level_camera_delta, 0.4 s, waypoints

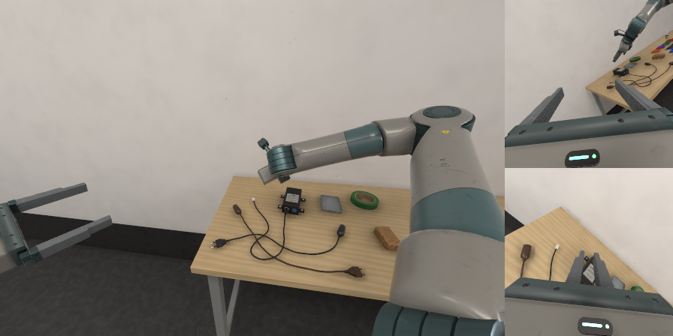R 93 374 668, 6 61 79, 89 -40 23, 22. L -385 296 383, 60 7 80, 76 26 -60, 128. Camera 552, 0 46 89, 100 0 0

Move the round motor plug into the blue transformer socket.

R495571483481546477500 L500500501500500500500
